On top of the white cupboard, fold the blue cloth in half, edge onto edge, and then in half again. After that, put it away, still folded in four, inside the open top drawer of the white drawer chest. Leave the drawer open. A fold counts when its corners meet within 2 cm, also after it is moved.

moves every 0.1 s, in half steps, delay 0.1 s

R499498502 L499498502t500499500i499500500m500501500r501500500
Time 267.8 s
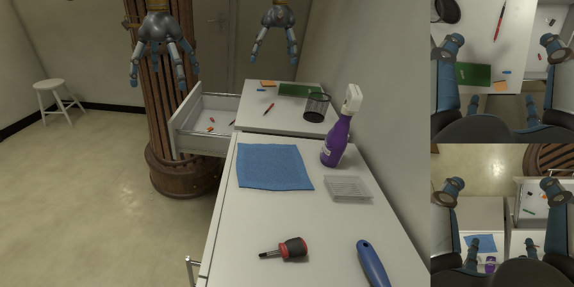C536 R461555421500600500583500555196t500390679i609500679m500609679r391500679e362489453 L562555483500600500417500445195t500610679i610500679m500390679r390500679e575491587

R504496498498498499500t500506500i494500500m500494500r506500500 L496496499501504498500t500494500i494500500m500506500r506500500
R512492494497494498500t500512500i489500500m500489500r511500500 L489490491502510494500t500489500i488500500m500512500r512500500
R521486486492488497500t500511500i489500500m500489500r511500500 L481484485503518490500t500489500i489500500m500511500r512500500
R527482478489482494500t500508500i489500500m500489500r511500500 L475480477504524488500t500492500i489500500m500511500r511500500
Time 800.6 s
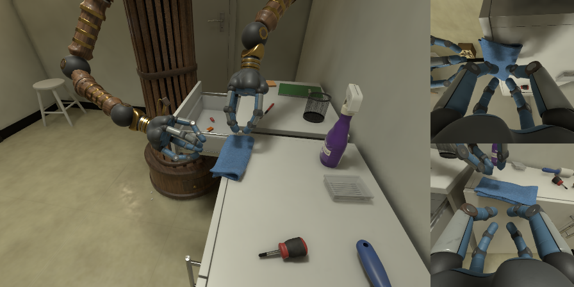C536 R485606390592528472460555427036t500472679i527500679m500528679r472500679e348565482 L521588390484584448583540540028t500524679i524500679m500476679r476500679e580475503

R494494462507504498500e508490468 L501502463508514516500e491562495
R494494462507504501500e509494472 L504502462508514516500e490596503
R494494462507504501500e512494471 L506504464509514517500e477600494
R495492461507504498500e512492471 L503506464509514517500
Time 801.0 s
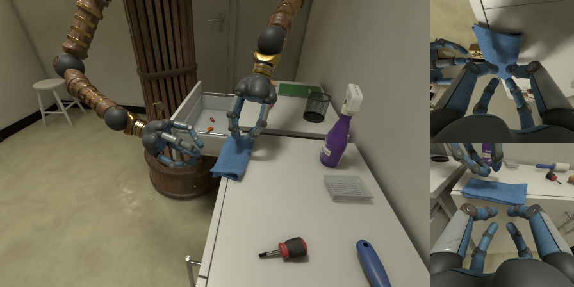C536 R484605381591529471459560431036t500472679i527500679m500528679r472500679e347562474 L521589381470585457581547535028t500524679i524500679m500476679r476500679e578486501

R492494458507506498500e514492470 L500508464508514519500
R493494461507506501500e514492473 L498520473506510512500
R494494462507504501500e520500478 L498530486
R495494468506504499500e521502483 L498528496
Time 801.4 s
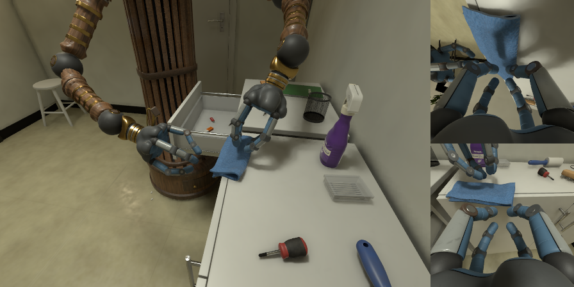C536 R482604371590530470457564437036t500472679i527500679m500528679r472500679e349560468 L521592374455583467578554531028t500524679i524500679m500476679r476500679e567501496

R497494475506504499500e515498484 L500522503
R498494486e510498487 L500512503
Re506500492
L500498503t500501501
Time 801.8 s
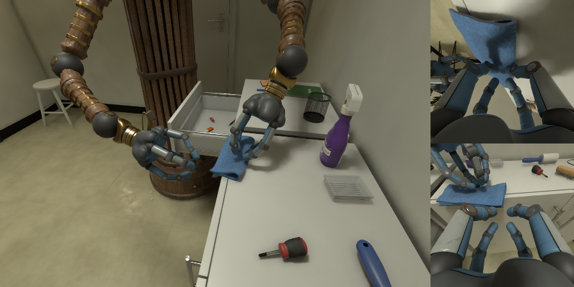C536 R481604365590531470456567440036t500472679i527500679m500528679r472500679e352560465 L521597373455583466578554530027t500523678i524500679m500476679r476500679e564505495

hold
hold
R506498492 Lt500502501
R512496481
R516496477 L500498503499500502500
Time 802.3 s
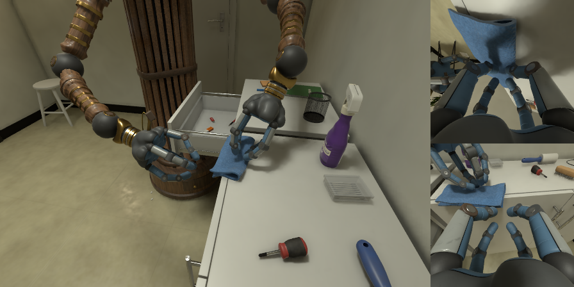C536 R482604364590531469456567440036t500472679i527500679m500528679r472500679e353560465 L521597373456583466578554531027t500523678i524500679m500476679r476500679e564505495

R515496474
R515494474 Lt500503501
R517494475
R522496482
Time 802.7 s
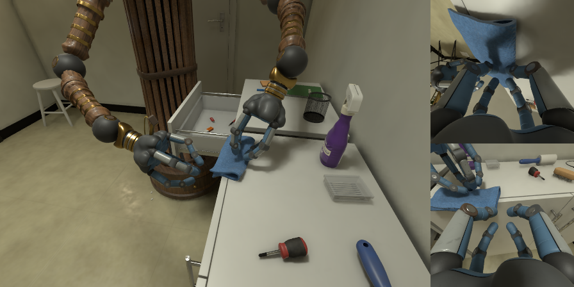C536 R485603358590531470457567440036t500472679i527500679m500528679r472500679e357559459 L521597373455583466578555530027t500523679i524500679m500476679r476500679e564505495

R527496488e523492475
R527496495
R524496501
R517498508 Lt500503502
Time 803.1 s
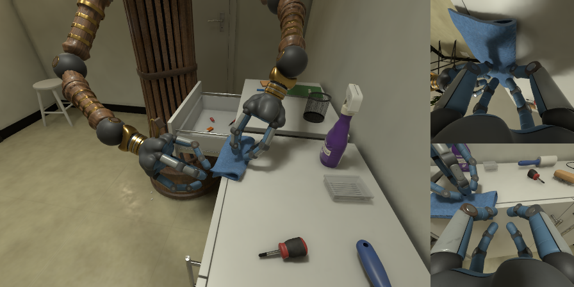C536 R490603354590531470456567440036t500472679i527500679m500528679r472500679e361558455 L521597373455583466578555530028t500524678i524500679m500476679r476500679e565505495

R509498515
R504496518
R504494518
R504490514
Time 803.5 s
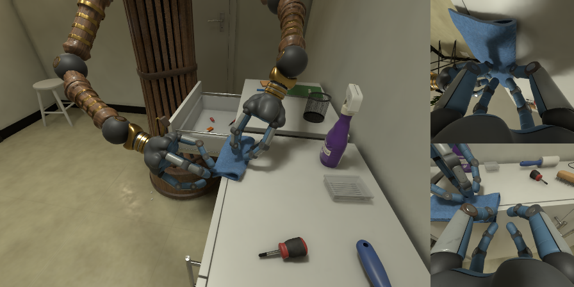C536 R493603357590531469456567440036t500472679i527500679m500528679r472500679e362558455 L521597373455583466578555530028t500524679i524500679m500476679r476500679e565505495

R507486511
R509486512 Lt500503501
R510490513
R510494513
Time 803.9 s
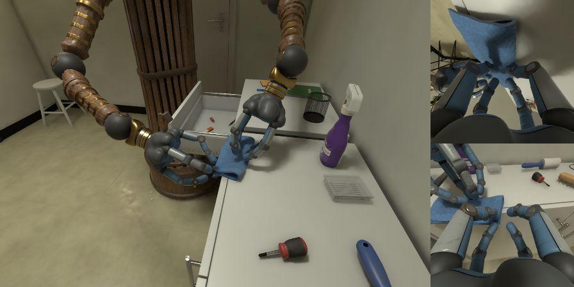C536 R494601359590531469456567440036t500472679i527500679m500528679r472500679e360557455 L521597373455583466578555530028t500524679i524500679m500476679r476500679e565505495

R510496513
R505496509
hold
hold
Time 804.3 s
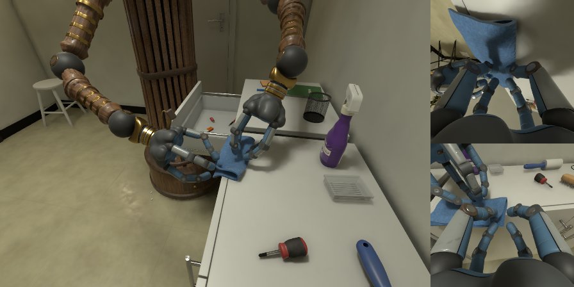C536 R496600361590531469456567440036t500472679i527500679m500528679r472500679e360557455 L521597373455583466578555530028t500524679i524500679m500476679r476500679e564505495

hold
R495498496
R492500491e507498495
R489502491
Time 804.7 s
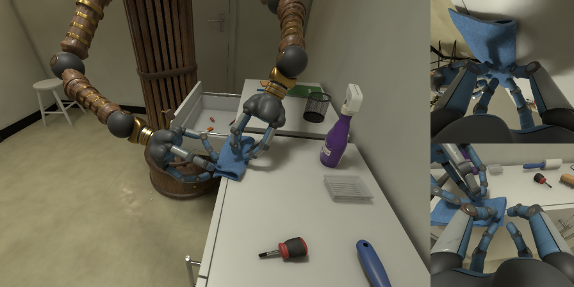C536 R495600360590531469456567440036t500472679i527500679m500528679r472500679e360557455 L521597373455583466578555530028t500524679i524500679m500476679r476500679e565505495

R489504491
R491508493
R492512497
R498512506
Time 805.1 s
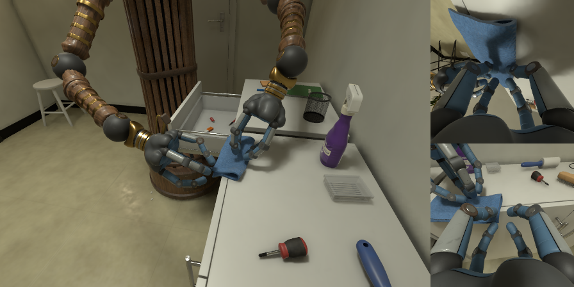C536 R493602358590531469456567440036t500472679i527500679m500528679r472500679e361557455 L521597373455583466578555530028t500524679i524500679m500476679r476500679e564505495

R503508512 Lt500504501
R505502517
R508498516
R506498512
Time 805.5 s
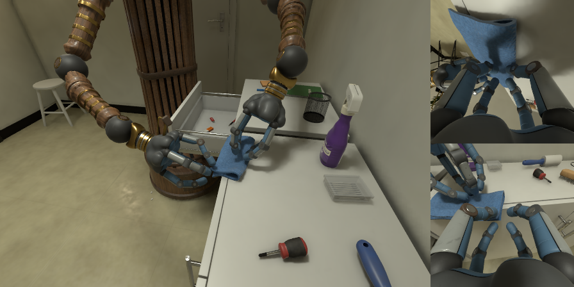C536 R493604360590531469456567440036t500472679i527500679m500528679r472500679e361559457 L521597373455583466578555530029t500524679i524500679m500476679r476500679e564505495

hold
hold
R501496498 Lt500503502
R504494495
R505494497 Lt500502502
